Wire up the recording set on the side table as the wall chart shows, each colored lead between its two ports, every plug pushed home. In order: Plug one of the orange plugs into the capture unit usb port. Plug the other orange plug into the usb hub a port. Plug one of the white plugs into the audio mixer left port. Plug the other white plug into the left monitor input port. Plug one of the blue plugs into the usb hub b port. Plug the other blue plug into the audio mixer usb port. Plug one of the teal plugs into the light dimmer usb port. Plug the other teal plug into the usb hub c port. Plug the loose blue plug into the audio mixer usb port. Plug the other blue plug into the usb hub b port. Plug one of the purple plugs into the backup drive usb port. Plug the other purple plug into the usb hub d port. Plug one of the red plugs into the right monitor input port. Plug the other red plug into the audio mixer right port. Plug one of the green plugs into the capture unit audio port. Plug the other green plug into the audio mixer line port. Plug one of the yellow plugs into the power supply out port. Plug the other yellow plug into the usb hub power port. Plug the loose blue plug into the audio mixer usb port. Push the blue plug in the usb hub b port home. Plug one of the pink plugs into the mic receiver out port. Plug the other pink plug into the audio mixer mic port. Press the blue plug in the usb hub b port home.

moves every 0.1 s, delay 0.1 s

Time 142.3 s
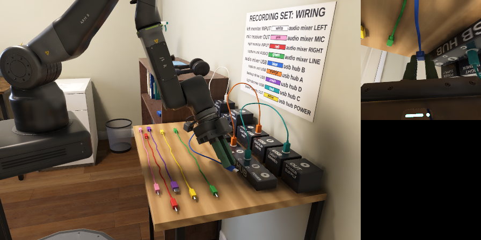C520 R534587402539579453567511574015e477457428

R495486486507506512500
R496490489509507511500
R497494492510507510500
R498495494511507510500
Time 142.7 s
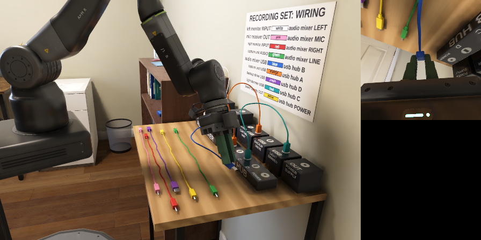C520 R532582396521589459571515569015e473452430

R498495494512507511500
R500494493516510515500
R504492494522514519500
R512493503528516517500
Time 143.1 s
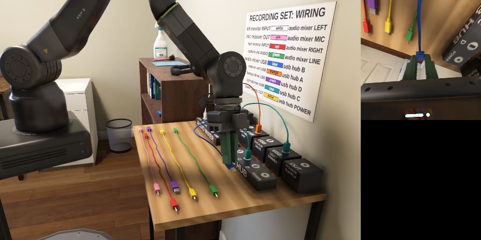C520 R532580393502597476576515563015e474453427

R520496513532517513500
R526498522533517509500
R530500527533517507500
R530500529532516507500
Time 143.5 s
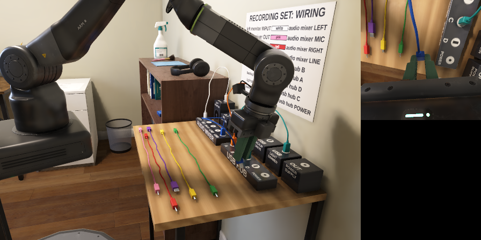C520 R540578397482596521587506548015e482466415

R527501526530515508500
R521505520524512508500
R515510514517508506500
R508514509509505504500
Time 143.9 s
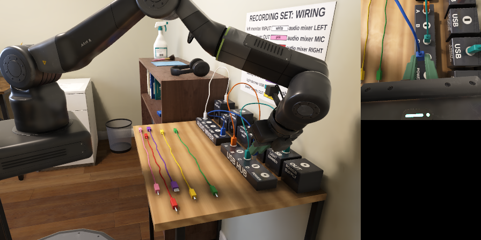C520 R552579408481576562595499531015e490485406

R502516503
R499511500501501500500
hold
hold
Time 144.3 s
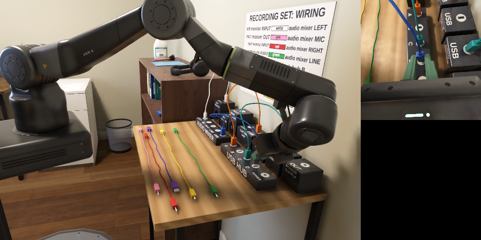C520 R554585410481570569596500526015e493494404

hold
R499500501
R498501501
R498503501
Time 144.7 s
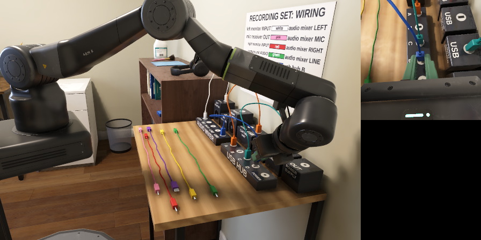C520 R554585410481570569596500526015e493494404

R498504500
R499504500
R499504500
R499505500
